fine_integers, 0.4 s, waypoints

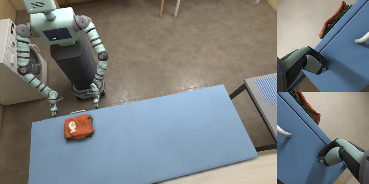R 660 -180 733, 69 0 -73, 73 0 69, 4, tips 13 31 104, 18 48 105, 4 48 105. L 661 179 731, 68 -1 -73, -73 1 -68, 5, tips 13 -30 104, 18 -48 105, 4 -48 106. Base. Camera 1233 420 2147, -42 10 -90, 22 98 0
65994,-18041,73273,17789,17775,7053,446,1295,3069,10409,1776,4785,10522,382,4766,10487,66131,17902,73112,-17794,17928,-7029,507,1286,-3032,10399,1764,-4795,10512,405,-4804,10579,0,0,0

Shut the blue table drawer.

66537,-17971,73190,17820,17833,7006,778,1299,3050,10414,1769,4852,10535,282,5363,10786,66472,17910,73056,-17867,17847,-6987,674,1293,-3011,10404,1763,-4816,10519,305,-5004,10579,8,-4,-1
